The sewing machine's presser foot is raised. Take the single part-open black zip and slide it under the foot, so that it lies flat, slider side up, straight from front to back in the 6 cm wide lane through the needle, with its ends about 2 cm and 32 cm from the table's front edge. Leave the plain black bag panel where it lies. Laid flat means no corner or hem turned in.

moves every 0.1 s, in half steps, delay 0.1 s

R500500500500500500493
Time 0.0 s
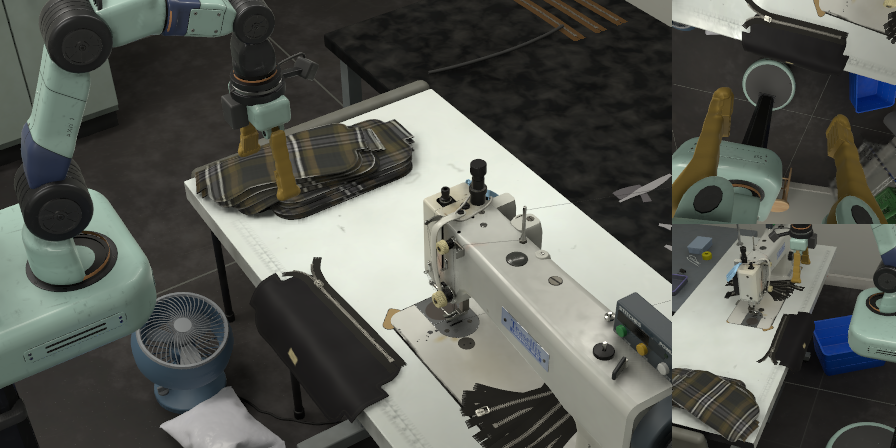C539 R462720547500600500549500413100e415653528

R502506500500510500500
R503516497500524500486
R503524497500534500500
R505526497500538500493
R505528497500540500500
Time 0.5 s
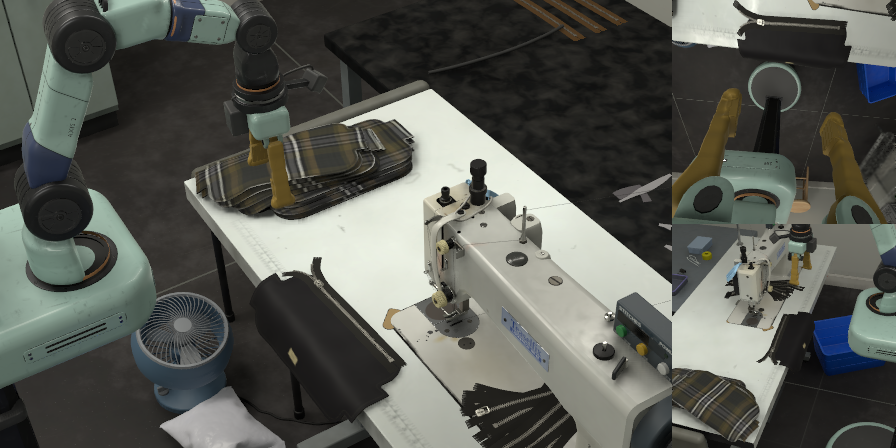C539 R463725546500600500529500404079e417653529

R505528497500538500493
R505530497500538500500
R505530497500538500493
R506532499500538498500
R506532499500538498493
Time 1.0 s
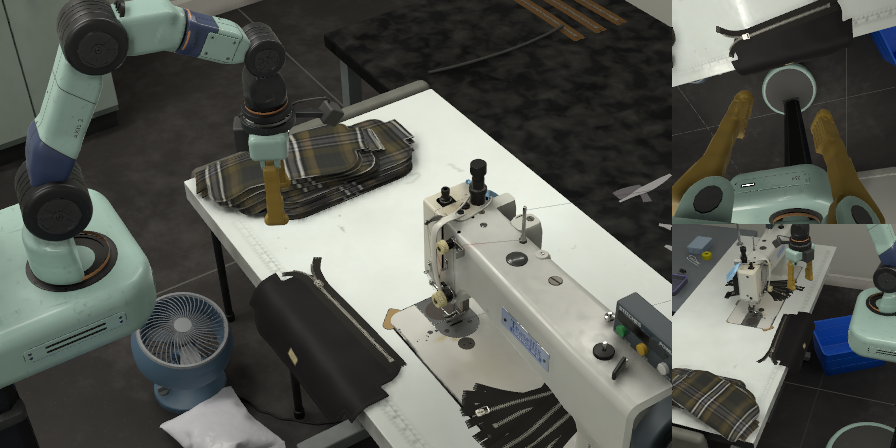C539 R464733546500600500493500400065e420655529

R508534498500538500500
R508536498500538500493
R508540498500536500500
R508542498502536498493
R510544500502538498500
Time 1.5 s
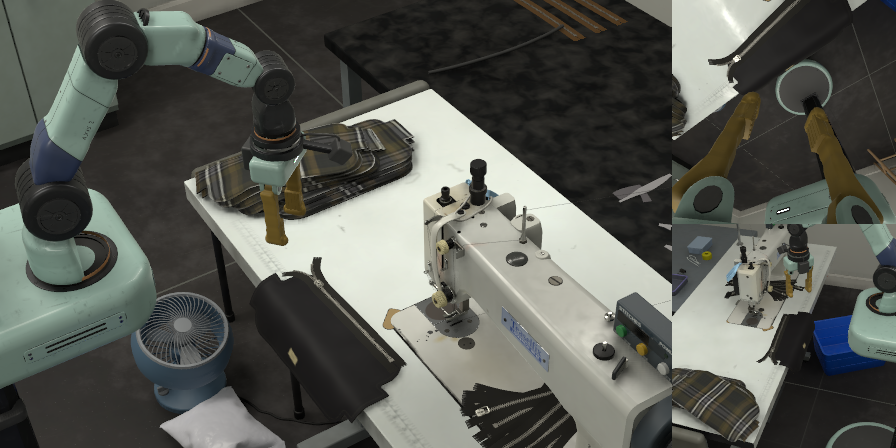C539 R466743545500600500460500409044e426658531

R510546500500538500493
R510550500500538500500
R510556500500538500493
R513564501500538500500
R515572503500538498492
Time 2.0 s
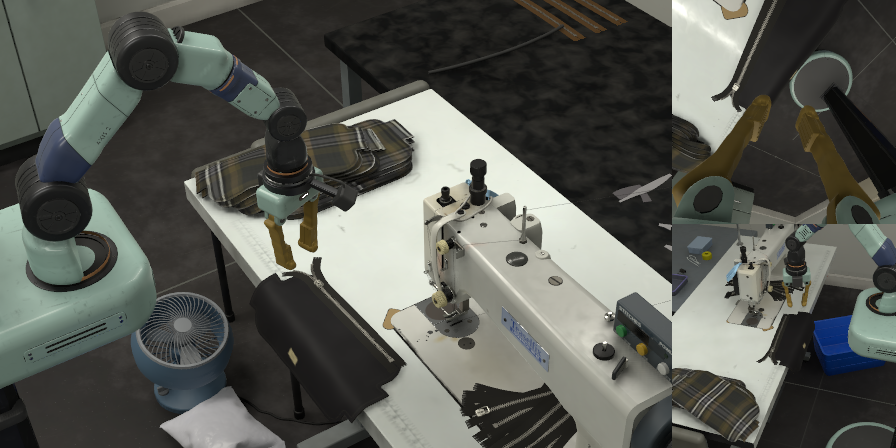C539 R469758545499600500430499429030e434665534

R517582504500536498500
R520594506502532498500
R520600508502524498500
R518596508500516498500
R516576507500508498500
